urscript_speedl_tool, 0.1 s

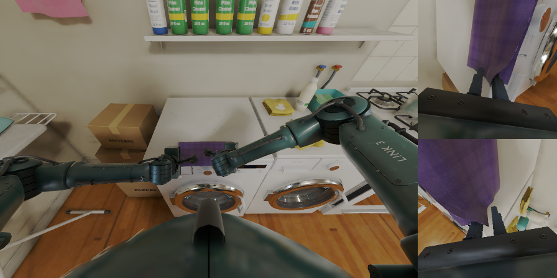R 120 484 397, 37 60 70, 1 -76 65, 18. L -127 485 377, 6 65 76, 1 76 -65, 18. Base. Head 0 45. Camera 1360, 0 71 71, 100 0 0

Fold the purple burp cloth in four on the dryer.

speedl(in_tool([-0.007, 0.004, -0.044, 0.00, 0.00, 0.00]), a=5) # right
rq_move(213) # right
speedl(in_tool([-0.008, -0.002, -0.044, 0.00, 0.00, 0.00]), a=5) # left
rq_move(213) # left
set_base([0.000, 0.000, 0.00])
set_head([0.00, 0.00])
